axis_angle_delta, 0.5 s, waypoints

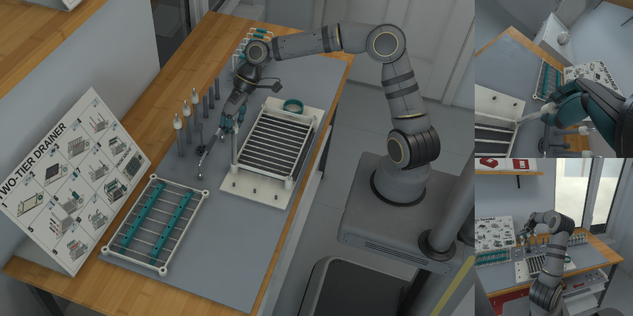R 520 49 200, 0 -1 -100, 41 91 -1, 17, tips 13 23 104, 20 51 105, 5 52 105. Base. Camera 156 947 1141, 25 -63 -74, -93 -37 0

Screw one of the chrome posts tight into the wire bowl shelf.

position: -0.1 -0.1 0.0; rotation: 0.00 -0.01 -1.00 61.3; gripper: 0.2; thumb: 0.1 1.7 -0.5; index: -0.2 -0.8 -0.3; middle: -0.1 -0.9 -0.4
base: 0.0 0.0 0.0
